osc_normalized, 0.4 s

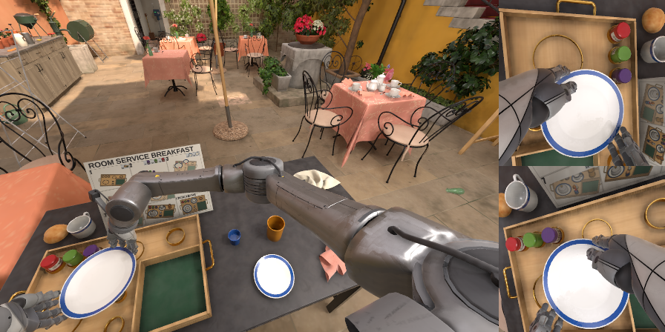R 493 296 991, -39 80 -46, 53 -21 -82, 39, tips 30 104 101, 28 152 109, 5 167 109, -19 157 105. L 451 334 993, 61 -65 -46, 1 -57 82, 39, tips 31 -105 101, 29 -155 104, 4 -166 110, -19 -156 105. Base. Head -20 41. Camera 135 -24 1541, 70 -26 -66, -34 -94 0

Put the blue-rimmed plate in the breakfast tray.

[0.001, -0.003, 0.001, 0.000, 0.000, 0.000, 0.29, 0.000, 0.000, 0.000, 0.000, 0.000, 0.000, -0.005, -0.015, 0.010, 0.000, 0.000, 0.000, 0.001, -0.003, 0.001, 0.000, 0.000, 0.000, 0.54, 0.000, 0.000, 0.000, 0.000, 0.000, 0.000, 0.007, 0.006, 0.007, 0.000, 0.000, 0.000, -0.006, 0.029, 0.007, 0.000, 0.000]
